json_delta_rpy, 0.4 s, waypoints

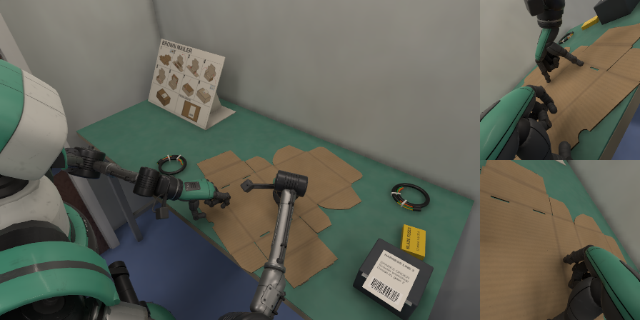R 609 -56 11, 1 0 -100, 61 79 1, 77, tips 16 -16 121, 15 108 123, 6 44 74, -10 40 66, -21 39 60. L 437 31 20, 27 -10 -96, -91 29 -28, 29, tips 16 -16 107, 16 -77 108, 6 -43 74, -10 -40 66, -21 -39 60. Base. Camera 204 -486 668, 42 65 -63, 82 -57 -5

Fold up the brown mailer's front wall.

{"right": {"position": {"x": -2.8, "y": -0.9, "z": -11.4}, "rotation": {"roll": -0.4, "pitch": 0.8, "yaw": 0.3}, "grip": 0.64, "thumb": {"thumb_x": 1.9, "thumb_y": 3.1, "thumb_z": 1.0}, "index": {"index_x": 2.8, "index_y": -1.9, "index_z": 0.9}, "middle": {"middle_x": 0.0, "middle_y": 0.0, "middle_z": -0.1}, "ring": {"ring_x": 0.0, "ring_y": 0.3, "ring_z": 0.0}, "little": {"little_x": -0.3, "little_y": 0.1, "little_z": 0.2}}, "left": {"position": {"x": -9.1, "y": 2.4, "z": -16.5}, "rotation": {"roll": -0.4, "pitch": 11.0, "yaw": -6.2}, "thumb": {"thumb_x": -0.2, "thumb_y": -0.2, "thumb_z": -0.2}, "middle": {"middle_x": 0.0, "middle_y": -0.1, "middle_z": -0.2}, "ring": {"ring_x": 0.0, "ring_y": 0.0, "ring_z": 0.1}, "little": {"little_x": 0.0, "little_y": -0.4, "little_z": -0.6}}, "base": {"forward": 0.1, "left": 0.0, "turn_left": 0.0}}
